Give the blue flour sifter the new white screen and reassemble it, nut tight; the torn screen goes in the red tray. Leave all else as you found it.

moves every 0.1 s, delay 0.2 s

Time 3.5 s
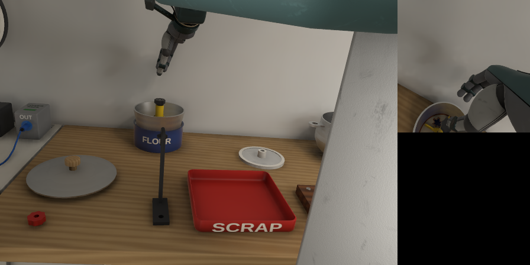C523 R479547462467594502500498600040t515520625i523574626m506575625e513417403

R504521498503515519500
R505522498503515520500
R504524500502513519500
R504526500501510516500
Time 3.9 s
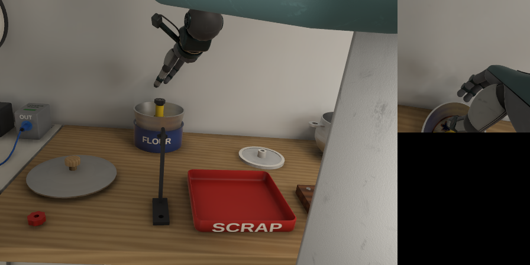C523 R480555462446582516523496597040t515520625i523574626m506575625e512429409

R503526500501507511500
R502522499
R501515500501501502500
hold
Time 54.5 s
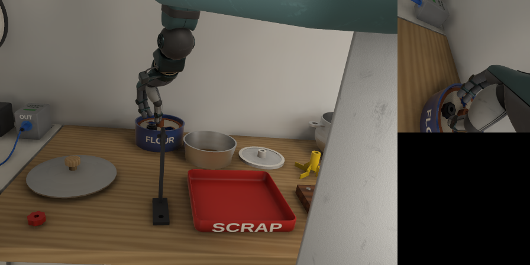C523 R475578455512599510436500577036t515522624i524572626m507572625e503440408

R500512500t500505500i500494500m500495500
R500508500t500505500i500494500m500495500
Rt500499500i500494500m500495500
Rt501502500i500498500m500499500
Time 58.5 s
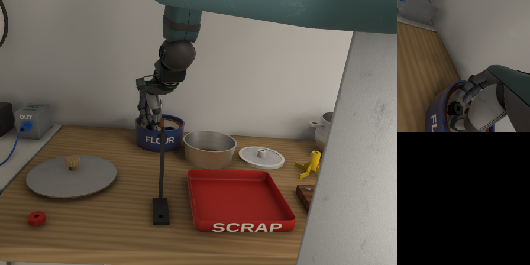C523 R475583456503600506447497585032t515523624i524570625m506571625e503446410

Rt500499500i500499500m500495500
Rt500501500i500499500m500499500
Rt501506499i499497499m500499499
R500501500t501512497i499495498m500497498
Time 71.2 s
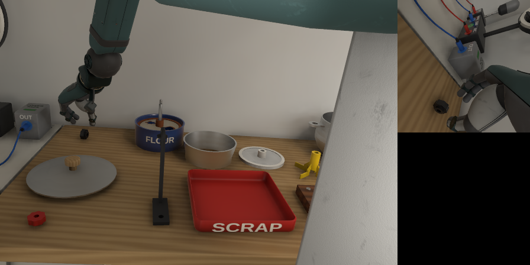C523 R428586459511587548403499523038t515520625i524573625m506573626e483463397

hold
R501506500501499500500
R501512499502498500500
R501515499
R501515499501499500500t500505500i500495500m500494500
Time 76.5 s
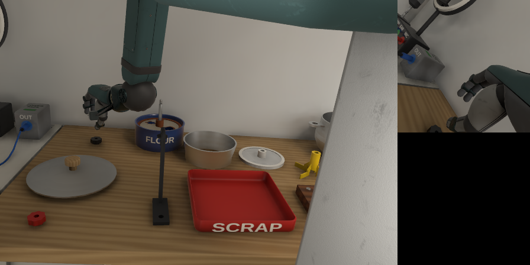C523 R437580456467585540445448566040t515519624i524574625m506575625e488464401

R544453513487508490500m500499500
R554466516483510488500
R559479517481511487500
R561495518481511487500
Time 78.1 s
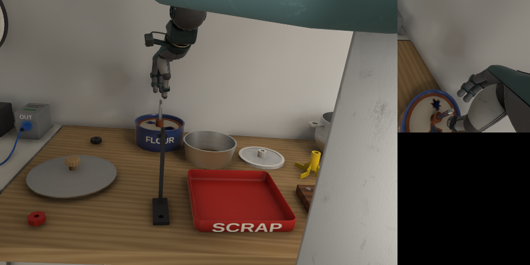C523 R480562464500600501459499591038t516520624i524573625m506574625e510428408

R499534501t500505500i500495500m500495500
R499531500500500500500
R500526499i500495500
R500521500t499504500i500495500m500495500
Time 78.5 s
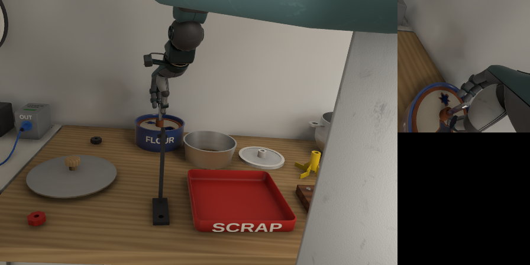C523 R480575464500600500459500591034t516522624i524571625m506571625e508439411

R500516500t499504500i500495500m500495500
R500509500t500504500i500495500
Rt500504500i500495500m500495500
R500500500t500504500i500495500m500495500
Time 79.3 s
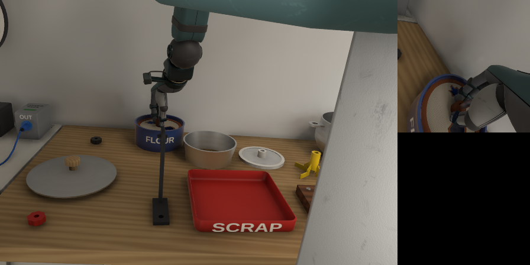C523 R479583464500600500459500591017t515528625i524560626m506560625e507448412

R501499500t501515496i499496498m500497498
R500498500t502517495i499493497m499494497
R500495500i498492497
R500484500m499493497
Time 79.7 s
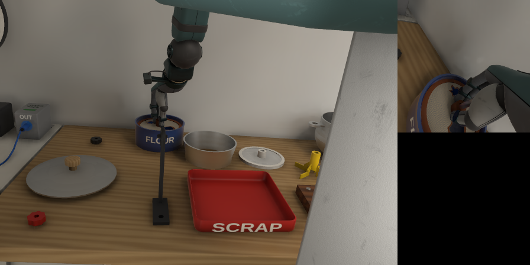C523 R480583464500600500459500591014t515531624i524560625m507560625e507448412

R500471501t501514496
R500461501
R500457500
R500460500
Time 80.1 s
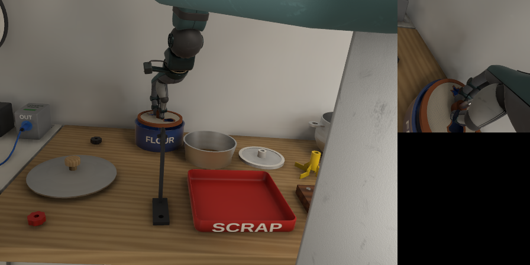C523 R480575464500600500459500591013t515531624i524559625m506559625e508442411

R500468500
R500481500
hold
hold
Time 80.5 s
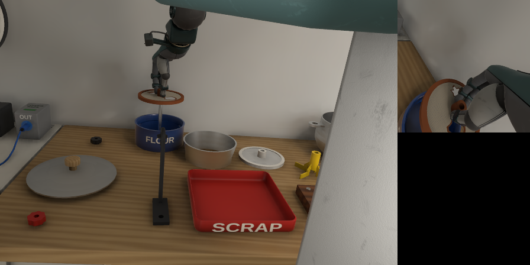C523 R480561464500600501459499591013t515531624i524559625m506559625e510428408

hold
R503489496
R507478491500501500500
R517473478499502501500
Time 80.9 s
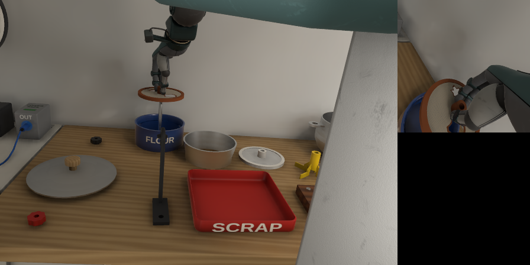C523 R480560464500600500459500591013t515531624i524559625m506559625e510427407

R526477466499503501500
R534485455499504501500
R539494450499505501500
R541502447499506501500
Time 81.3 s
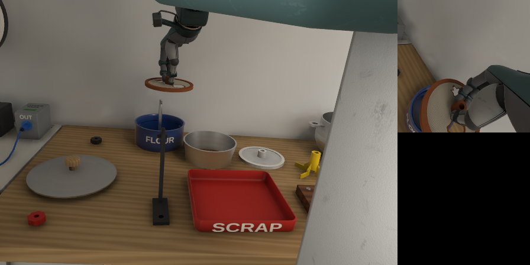C523 R487550454499600500462499592013t515531624i524559625m506559625e513416402

R541507448499506501500
R540512448499505500500
R539516449500505500500t500514496i499493498m500494498
R539520450500506500500
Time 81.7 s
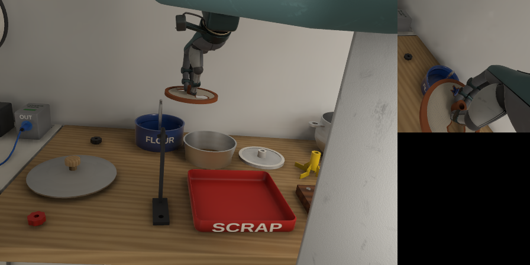C523 R502551432497600500469499595013t515531624i524559625m506559625e518410400

R538524451500506500500
R536530453500505499500
R534535456500505498500
R530541462500505498500
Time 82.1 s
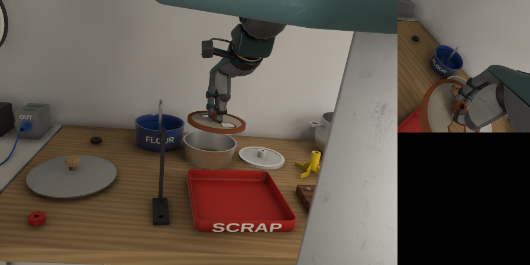C523 R517559410497600500477499597013t515532624i524559625m506560625e521421408

R524544469500504498500
R515540481
R508530491500501499500
R503517497
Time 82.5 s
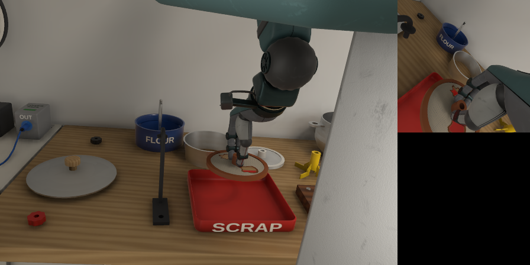C523 R527576395499600500483499599013t515532624i524559625m506560625e526449418

R501506499
hold
hold
R500507500501500500500
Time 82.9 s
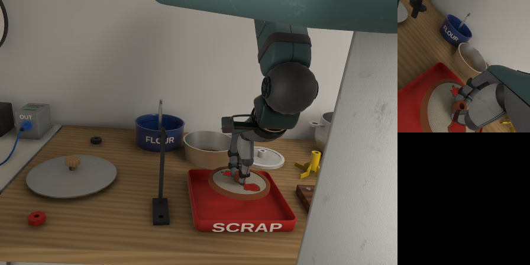C523 R528582394500600501483499599013t515532624i524559625m506560625e528460419

R500515500502499500500
R500519500
R500519500501499500500
R500518500
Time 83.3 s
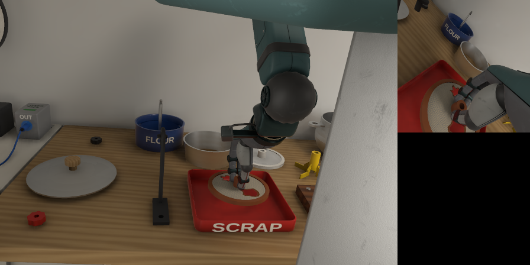C523 R528586394500600502483498598013t515532624i524559625m506560625e528463419

R500517500t500510497i499495498m500495497
R500511500t500503499i500498499m500498499
Rt500499500i500501500m500501500
Rt500497500i500503500m500503500
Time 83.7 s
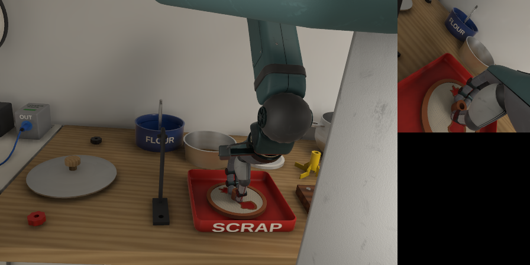C523 R528594394500600503482497598013t515532624i524559625m506560625e528471418

Rt500495500i500505500m500505500
Rt500489500i500514500m500513500
Rt501488500i500512500m500511500
Rt501489500i499508500m501507500
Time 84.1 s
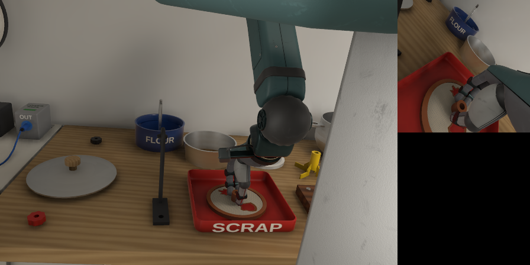C523 R528594394500600503482497598020t514528624i524563625m506564625e528472418

Rt501492500i499502500
hold
Ri500499500
Rt500499500
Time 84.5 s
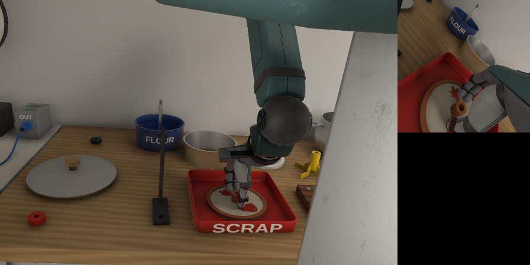C523 R528594394500600503482497598042t515516624i524573625m506573625e528472418

Rt500501500
Rt500502500
Rt500503500
R500498500t500504500
R501488501t500504500
R502476503500501500500t500504500
R504463511500502499500
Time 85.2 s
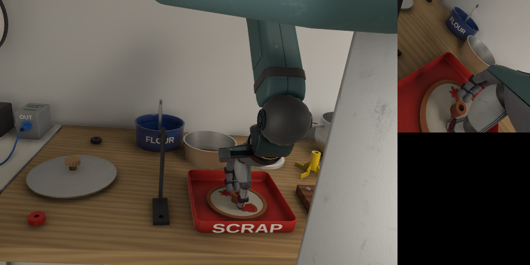C523 R528594394500600503482497598040t515517624i524572625m507573625e528472418

R507454520500503499500t500501500
R511454532500505499500i500501500
R515461541500506499500
R518471550499507499500
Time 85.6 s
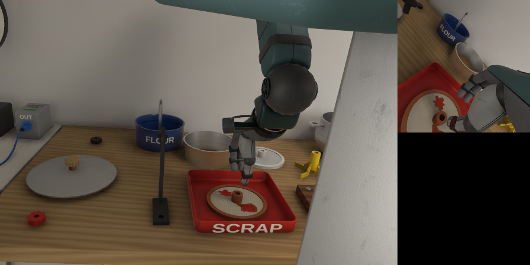C523 R530580398501600503485497599037t516521624i524572625m507573625e531456420

R520480554499508499500
R521490558499508500500
R522498558499508501500
R522507558500508501500
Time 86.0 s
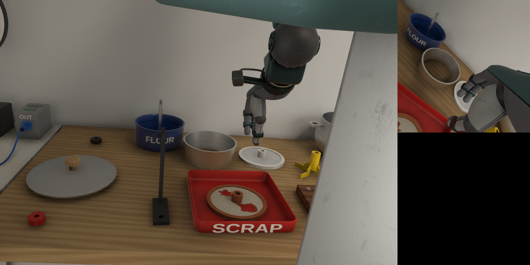C523 R537567417503600502495499600037t516521624i524573625m507573625e541431416

R521516555500508501500
R518526548500506501500
R515533539500505501500
R510532524500503501500
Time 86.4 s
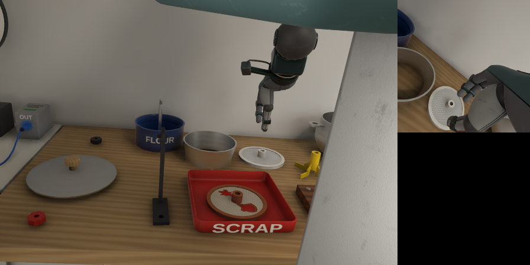C523 R547570440501600500506500600037t516521624i524573625m507573625e548429415

R505526511
R502515503501501500500
hold
hold
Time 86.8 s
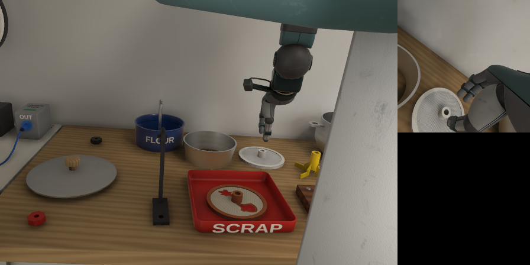C523 R551582451500600499511501599037t516521624i524573625m507573625e551441418

hold
R500508501
R500516502t499504500i500495500m500495500
R500520501
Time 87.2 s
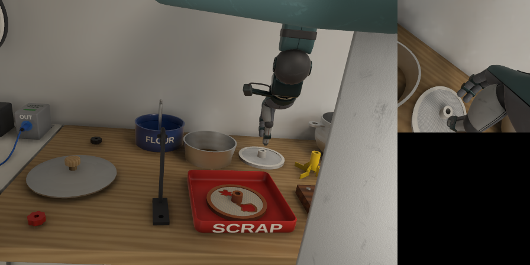C523 R552583451500600500511500599037t516521624i524573625m507573625e552443418

R500519501t500504500
R500517500t500504500i500495500m500495500
R499514500i500495500
R500508500t500504500m500495500
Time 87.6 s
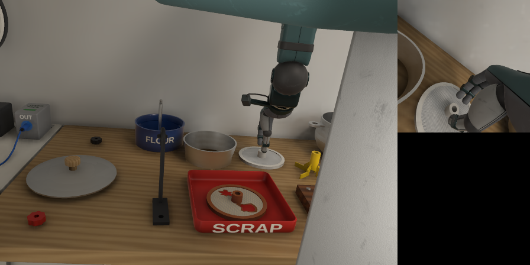C523 R552590452500600500511500599029t515524624i524568625m507568625e552450419

R500503500t500504500i500495500m500495500
Rt500504500i500495500m500495500
Rt500504500i500495500m500495500
Rt500499500m500495500
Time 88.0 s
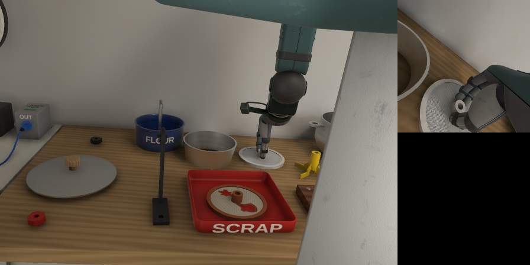C523 R552594452500600500511500599020t515528624i524563625m507563625e552454420

Rt500503499i500499499m500499499
R500498500t501508498i499497499m500498499
R500495500t501514496i499496498m499497497
R500485500t501514496i499495498m499495497
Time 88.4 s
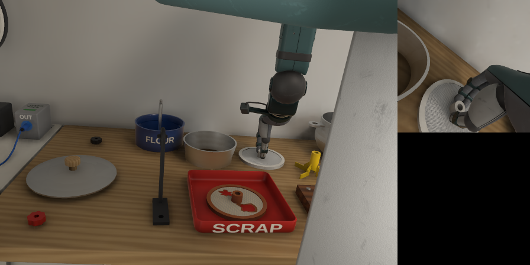C523 R551594452500600500511500599016t515529624i524560625m507559625e552454420

R500476500i499493498m499494498
R500471500
R500474500t501511497
R500483500
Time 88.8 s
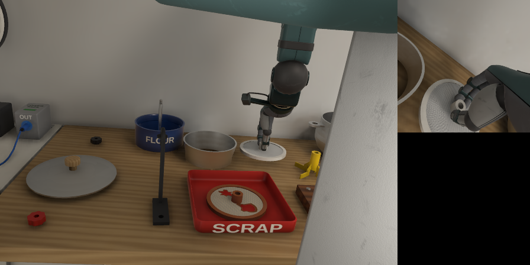C523 R551587452500600500511500599013t515532624i524560625m506559625e552448419

hold
hold
hold
R498487500500499500500
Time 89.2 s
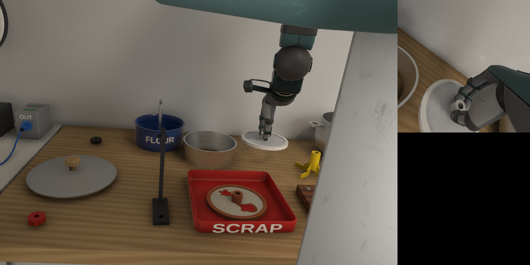C523 R552581452500600500511500599013t515531624i524560625m506559625e552441418

R494471501
R484456502500497500500
R473449503500494501500
R460449505500491501500
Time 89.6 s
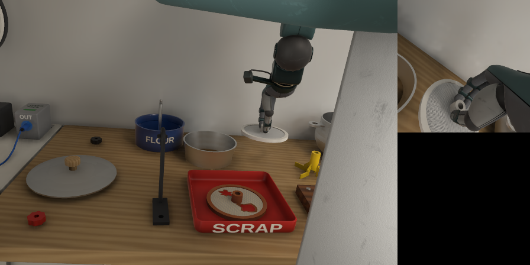C523 R550574452500600500510500599013t515531624i524560625m506559625e551436417

R450455507500489501500
R441463508501488501500
R436471508501487501500
R433480509501486501500
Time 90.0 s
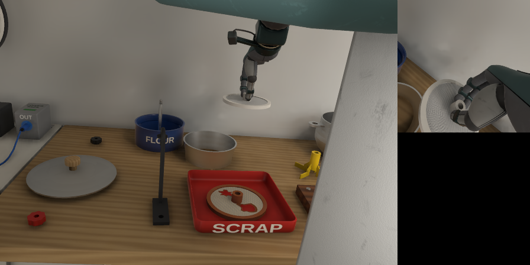C523 R534555455499600501497499600013t515531624i524560625m506559625e541417409

R431487509501486501500
R429495509501486501500
R430502508501486500500
R435514507501487500500
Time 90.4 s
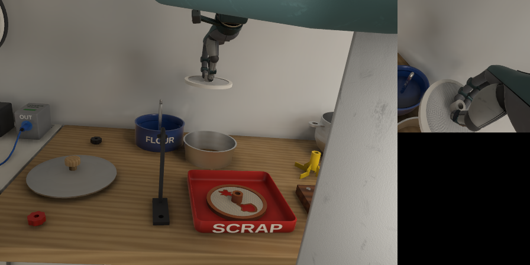C523 R507547460498600502478497597013t515531624i524560625m506559625e527412404

R444523506501489500500
R462529504501493500500
R480527501
R493517500500499501500
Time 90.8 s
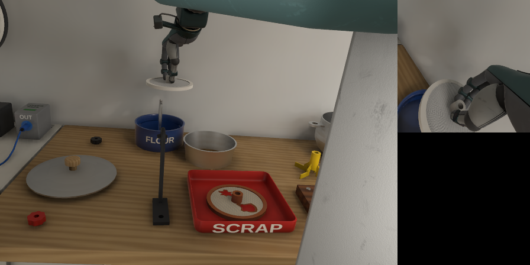C523 R483553464498600503461497592013t515531624i524560625m506559625e514419405

R498507499
Rt500511497i498493498m501495498
hold
hold
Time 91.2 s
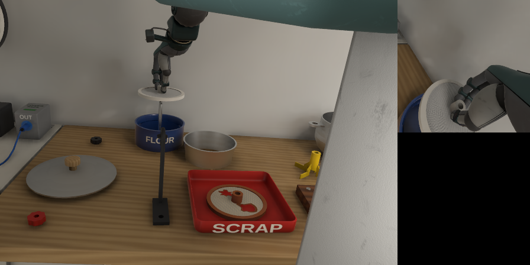C523 R480559464498600503460497592013t515531624i524560625m506559625e510426407

R500506501
R500513501
R500518501
R500521500
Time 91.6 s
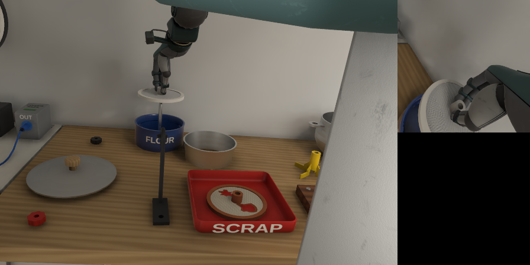C523 R480561464498600503460497592013t515531624i523560626m507559625e510427407

R500526500
R500531500
R501532500
R501530500
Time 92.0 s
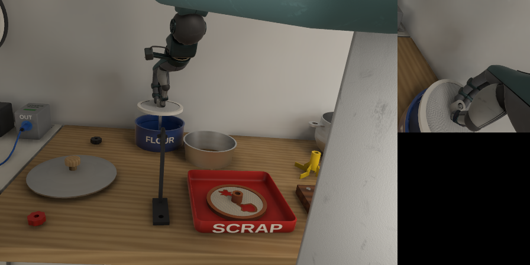C523 R480570464498600503460497592013t515531624i523560626m507559625e509435410

R500524500
R500518500
R500509500
hold
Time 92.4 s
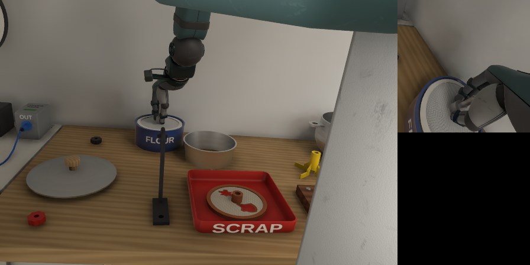C523 R480582464498600503460497592013t515531624i523560626m507559625e508446412

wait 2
R500501500t500506499i499496499m500498499
Rt500501500i500499500m500499500
Rt500498500i500502500m500502500
Rt500496500i500504500m500505500
Rt500490500i500513500m500514500
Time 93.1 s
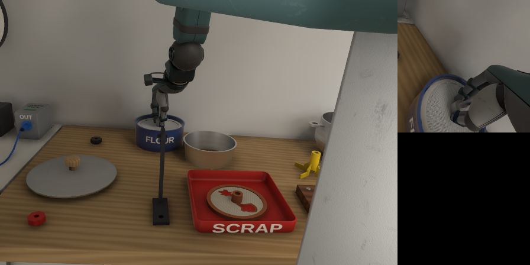C523 R480583464498600503460496592014t515530624i524560626m507559625e508448412

Rt500489500i500513500m500514500
Rt500495500i500508500m500509500
Rm500502500
hold
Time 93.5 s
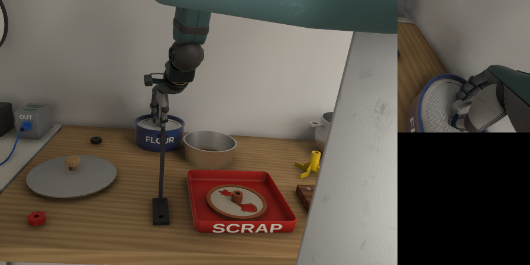C523 R480583464498600503460497592034t515522624i524571626m507570625e508448412

hold
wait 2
R500487500
R501473499500499499500t500501500i500499500
R503457497500495495500
